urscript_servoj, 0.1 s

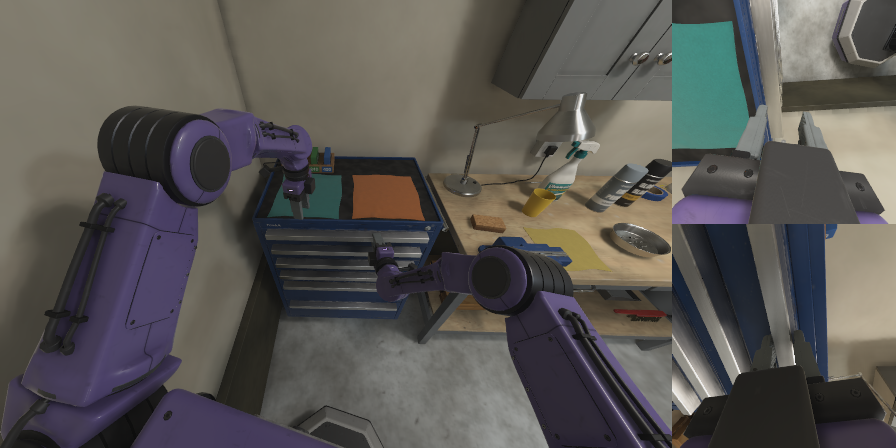R joints 100 -11 20 78 -19 65 -125, 674 18 918, 92 33 -20, 19 6 98, 26. L joints 135 -1 -3 73 23 -74 -73, 607 259 1064, -1 0 -100, -100 2 1, 43. Torso joints 806. Base. Head 15 45. Camera 134 22 1524, 68 18 -71, 26 -97 0
servoj([1.7505, -0.1981, 0.3561, 1.3648, -0.3235, 1.1317, -2.1901]) # right
rq_move(184) # right
servoj([2.3555, -0.0124, -0.0485, 1.2734, 0.4043, -1.2844, -1.2776]) # left
rq_move(139) # left
set_torso([0.806])
set_base([0.000, 0.000, 0.0000])
set_head([0.2614, 0.7861])

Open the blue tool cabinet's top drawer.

servoj([1.8283, -0.1932, 0.3580, 1.5774, -0.3583, 1.2982, -2.2370]) # right
rq_move(255) # right
servoj([2.3740, -0.0154, -0.0483, 1.2958, 0.4022, -1.2754, -1.2798]) # left
set_head([0.2590, 0.7846])
